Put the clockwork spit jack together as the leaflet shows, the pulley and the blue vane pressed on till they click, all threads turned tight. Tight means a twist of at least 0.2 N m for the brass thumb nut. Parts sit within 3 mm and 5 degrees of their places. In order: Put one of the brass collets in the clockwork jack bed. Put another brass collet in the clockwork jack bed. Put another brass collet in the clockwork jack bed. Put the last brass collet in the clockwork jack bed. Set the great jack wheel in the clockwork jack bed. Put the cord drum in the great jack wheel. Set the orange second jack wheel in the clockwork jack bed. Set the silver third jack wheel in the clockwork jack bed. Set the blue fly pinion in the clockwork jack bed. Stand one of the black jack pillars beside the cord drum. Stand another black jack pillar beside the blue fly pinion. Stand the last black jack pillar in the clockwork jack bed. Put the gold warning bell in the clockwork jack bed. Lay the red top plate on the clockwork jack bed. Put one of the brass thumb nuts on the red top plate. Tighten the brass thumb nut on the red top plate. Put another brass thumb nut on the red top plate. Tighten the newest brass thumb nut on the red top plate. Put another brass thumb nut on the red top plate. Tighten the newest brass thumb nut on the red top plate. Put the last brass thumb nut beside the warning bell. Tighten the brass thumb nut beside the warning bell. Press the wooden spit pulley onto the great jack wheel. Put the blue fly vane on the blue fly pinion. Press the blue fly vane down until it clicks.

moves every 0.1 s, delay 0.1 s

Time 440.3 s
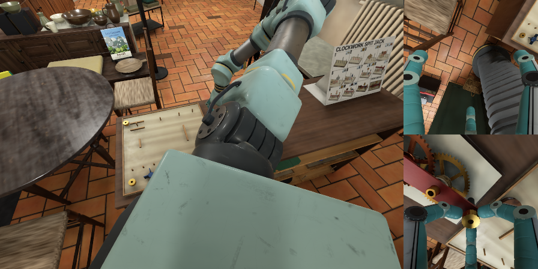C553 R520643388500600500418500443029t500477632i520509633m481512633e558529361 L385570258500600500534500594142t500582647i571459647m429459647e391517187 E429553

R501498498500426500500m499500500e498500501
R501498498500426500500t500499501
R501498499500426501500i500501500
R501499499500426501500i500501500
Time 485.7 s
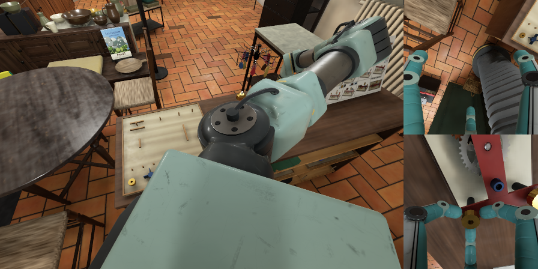C553 R587642398500600500549500587032t500476633i520512632m479512633e584542341 L384569258500600500534500594142t500582647i571459647m429459647e391517188 E429553

hold
R500498499500502500500t500505500i497498500m504498500
R500498499500505500500t500506500i496497500m505498500
R500499499500515500500
R500499499500526500500t500501500i496498500m502499500
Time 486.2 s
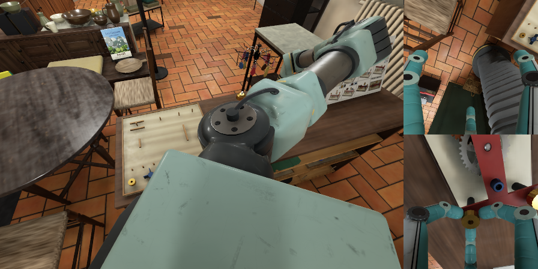C553 R587642398500600500551500586026t500479633i518511632m482510633e584542341 L384569258500600500534500594142t500582647i571459647m429459647e391517188 E429553

R500499499500543500500t500498499i498499500m500500499
R500499500500557500500t500502498i496498498m504497497
R501499499500566500500t500505497i493497495m508495495
R501499498500569500500t500506497i491496494m510494494e496496504
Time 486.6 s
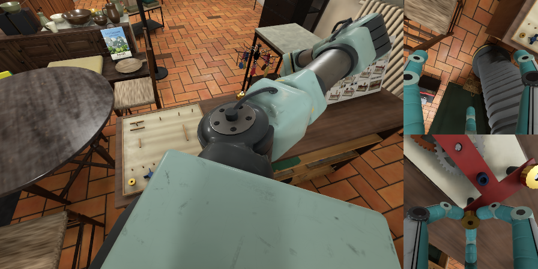C553 R587642398500600500583500556023t500480632i517509633m483511633e583541342 L384569258500600500534500594142t500582647i571459647m429459647e391517188 E429553

R501498498501570500500t500506497i491496494m510494494
R500498498500571500500i490496494m510493493
R500498498500571500500t500506497
R500498499500570500500
